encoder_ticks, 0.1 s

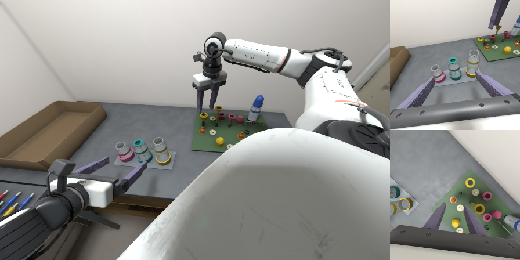R joints 95 81 -88 103 -91 91 -141, 429 -458 166, 10 -2 -99, -29 -96 -1, 56. L joints 79 35 -99 122 -151 42 -121, 458 -65 133, 48 -66 -57, -81 -59 0, 128. Torso joints 377. Base. Head -47 45. Camera 125 -59 528, 48 -51 -71, -73 -68 0
3133,2970,1041,3217,1010,3088,440,56,2945,2446,923,3440,332,2528,666,128,377,0,0,2048,1512,2565

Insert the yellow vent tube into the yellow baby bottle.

3127,3027,1056,3181,1001,3090,363,56,2945,2445,923,3440,332,2529,667,128,377,0,0,2048,1513,2565
